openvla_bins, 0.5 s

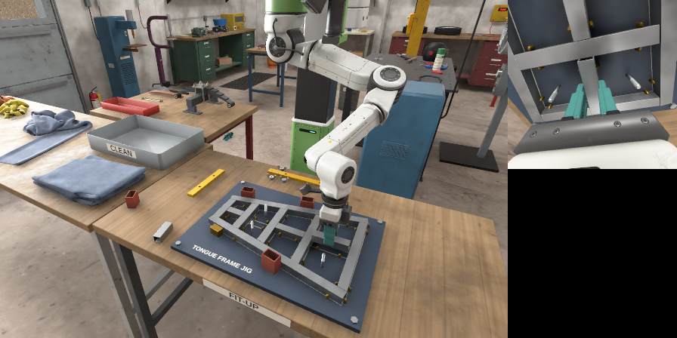R 222 197 846, 5 87 48, 48 -45 76, 25. Base. Camera 658, -1 -87 -50

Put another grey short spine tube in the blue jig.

129 141 134 130 125 133 1 128 128 128
